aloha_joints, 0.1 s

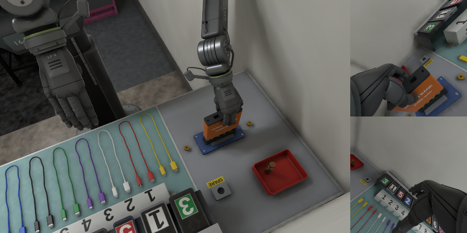R joints 137 5 -113 101 -84 67 -87, 468 75 379, 0 0 -100, 100 0 0, 81, tips 13 -10 103, 18 89 104, 3 90 105, -11 90 102, -24 88 86. L joints 47 82 -64 110 53 -46 42, 493 393 130, 1 2 -100, -100 0 -1, 23, tips 14 -21 104, 21 -57 105, 6 -56 105, -9 -36 47, -18 -35 43. Torso joints 782. Base. Camera 805 147 774, -50 16 -85, 39 92 -6
[0.824, 1.423, -1.121, 1.925, 0.921, -0.799, 0.726, 0.28, 0.014, -0.021, 0.104, 0.021, -0.057, 0.105, 0.006, -0.056, 0.105, -0.009, -0.036, 0.047, -0.018, -0.035, 0.043, 2.389, 0.086, -1.971, 1.763, -1.464, 1.163, -1.521, 1.00, 0.013, -0.010, 0.103, 0.018, 0.089, 0.104, 0.003, 0.090, 0.105, -0.011, 0.090, 0.102, -0.024, 0.088, 0.086, 0.782, 0.000, 0.000, 0.000]

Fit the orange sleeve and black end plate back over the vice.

[0.794, 1.406, -1.135, 1.906, 0.877, -0.767, 0.751, 0.10, 0.016, -0.041, 0.098, 0.019, -0.046, 0.102, 0.005, -0.046, 0.101, -0.009, -0.036, 0.047, -0.018, -0.035, 0.043, 2.390, 0.087, -1.971, 1.765, -1.464, 1.163, -1.520, 1.00, 0.013, -0.010, 0.103, 0.018, 0.089, 0.104, 0.003, 0.090, 0.105, -0.011, 0.090, 0.102, -0.024, 0.088, 0.086, 0.783, 0.000, 0.000, 0.000]
